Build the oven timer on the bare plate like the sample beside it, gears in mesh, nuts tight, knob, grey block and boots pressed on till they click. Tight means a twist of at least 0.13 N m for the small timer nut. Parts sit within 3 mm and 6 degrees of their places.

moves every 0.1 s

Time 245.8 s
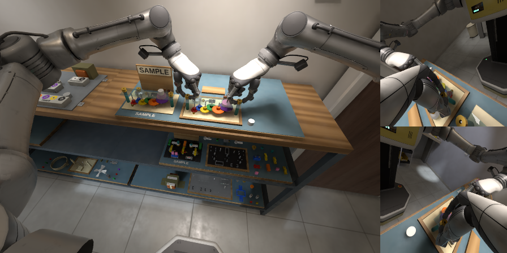C547 R546588361500600501405500469007t517534622i519567624m507547580r489543571e624543302 L499588369501600501420500560004t518462622i518433623m507451568r489454560e407542336

R499499498499443500500t500504500i500495500e452507536 L501498497499557501500t500500501i500499500m500501500
R499498498499456500500t500501500i500499500 L501498497499544501500t500501500
R499498498499479500500t500504499i500496498r500500499 L501498497499521501500i500499500
R499499497499509499500t500507497i501493496m500500497r500500497 L500500497500491502500t500500499i500499500
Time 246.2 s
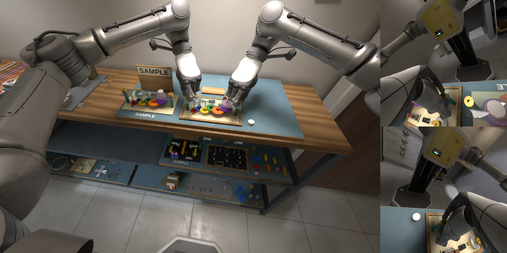C547 R545589361499600500430499429006t517534622i518565624m507547580r489543571e611545312 L499589368501600500456500590007t517465623i518431623m507452568r489454560e422543341

R499499498500536499500t501509497i502492496 L500499497500464501500t500500499i500498500
R499499498500552499500t501510497i501493497m500500496r500500497e538494472 L499499497500449500500t500502499i500497500
R500498498500557500500t501510497m500500497r500500497 L499498498500444500500t500502500
R500498498501557500500t501510497m500500497r500500497 L499499498500443500500t500502500i499500500e457483478
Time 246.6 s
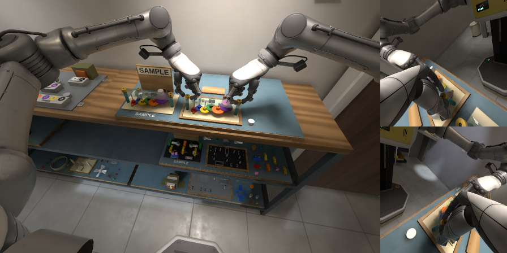C547 R546589361501600499400501494004t517536622i519565623m507547575r490544567e625542302 L499588369499600500407499538010t517467622i518428623m507452568r489454560e406541336

R500499499501556500500t500509497m500500497r500500497 L499500499500444499500t500503500i500501500m500501504r500501503
R500499499501554501500t500508498i501493497m500500497r500500497e520480475 L499500499501446499500i500501500m500501506r500501506
R500499499501552501500 L499499498501448499500m500501508r500503507
R500499498501550501500t500508498m500500497r500501497e507502492 L500499497501450499500t500497500i500502500m500500509r500502508e490508495
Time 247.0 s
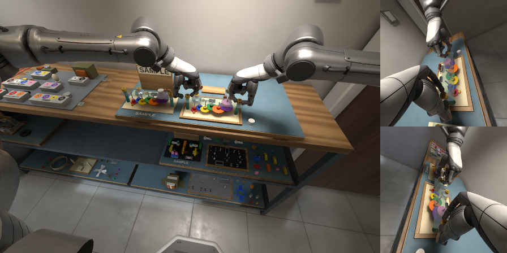C547 R546588361501600499424502565003t517537622i518565623m507547572r490544563e634534292 L499587369498600499407498462012t516469622i518429623m507454575r489456567e394531328

R500499498502552501500 L501500498501449499500t501495500i501504500r500501506e499526504
R500500499502554500500t500505498i501494497 L501500499501446499500i499500500
R500499499501556500500t500501499i500498499m500500501r500499501 L501499499501443499500t501495500i500499500
R500499499501552500500t500499500i500499500m500500502r500499502 L500499499501448500500t501495500
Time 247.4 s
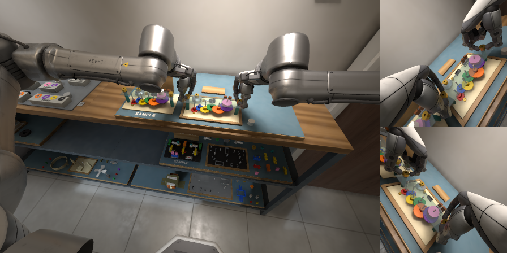C547 R545588361499600499492501600004t517537622i518567624m507547570r490544562e631537296 L499588368501600499461499408006t517464622i518429624m507453580r489457571e398539331

R501499499502532500500t500498500i500499500 L500499499502468500500t501495500
R501499499501507499500i500500499 L501499499501493501500t500498499i500504499m500500499r500500499
R501500498500477499500t500498500 L501499499500523501500t501495498i501507498m500500497r500500497
R500500498500455499500t500496500i500503499 L501499499500545501500t500492497i501509497m500500496e474498485
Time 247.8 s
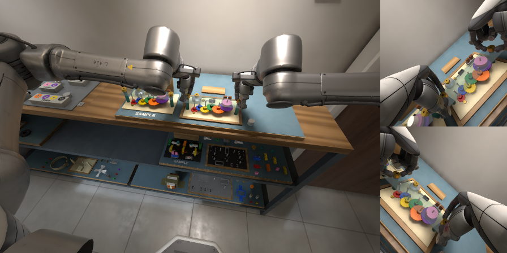C547 R545589361500600499487501599007t517535622i518568623m507547571r490544563e628538298 L499588368500600499456499410004t517463622i518432623m507453578r489457569e400539333

R501499498500445500500 L499499499501554500500t500492497m500500496r500500497
R501498499500445501500i500503500 L499499499500555499500t501491497i502508497m500500497r500500497
R501498500500447501500i500501500m500500501r500500501 L499499500500552499500t501492497m500500497r500500497
R501498501500449501500t500499500m500500504r500500504 L499499500500550499500t500492497i501508497m500500497r500500497
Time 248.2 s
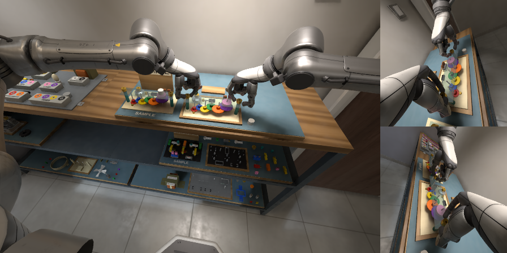C547 R546588361502600499427502568011t517532622i518571623m507547572r490544564e635535291 L499588369499600500409499458003t518462622i519433623m507453574r489456566e393536328

R500498501500449501500m500500506r500500506e489513515 L500499501500551500500t501492497m500500497r500499497
R499498500500447502500m499500507r500500506 L500499500499553500500t501492497m500500497r500499497
R499499499499444502500t500503500i500497500r500500504 L501499499499555500500
R499499499499443501500t501504501i500496501 L501498499499557500500t500492497m500500497r500499498
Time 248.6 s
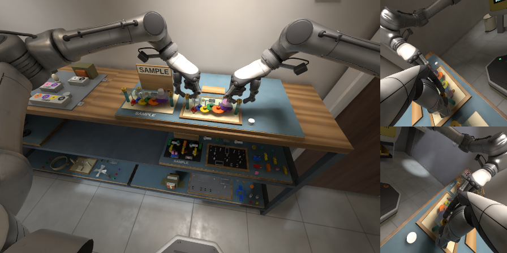C547 R546588361500600500401500489010t517532622i518570623m506547579r490543571e628542299 L499588369499600501409499542003t518462622i518433623m507453571r489455563e402540334

R498498499499442500500m500500501 L501498499499558500500t500496499i500503499m500500499r500500499e555512524
R498498498499442500500t501505500i501495500 L501499498499558500500t500499500i500499500m500500501r500500501
R498498498499457500500t500499500i501494500e460504527 L501498497499543501500t500501500m500500502
R499498498499479500500i501494499 L501498497499521501500i500499500
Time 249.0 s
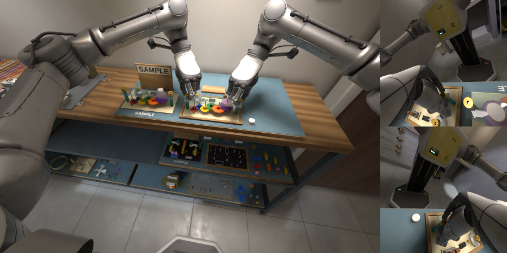C547 R546588360500600500430500429006t517533623i519565625m507547580r490543571e612546311 L499588368501600500456500590005t517464622i518432623m507453571r489455563e421544341

R499498498500508499500t501504499i500498499 L501498497500491502500i500499500
R499499498500536499500t501508498i500496498m500500499r500500499e527498481 L500499497500464502500t500500499i500498500
R500499498500552500500t502512496i501494496m500500496r500500497 L500499498500448501500t500501499i500497500
R500499498501557501500t501512496i501493496 L499499498500443500500t500501499i500499500
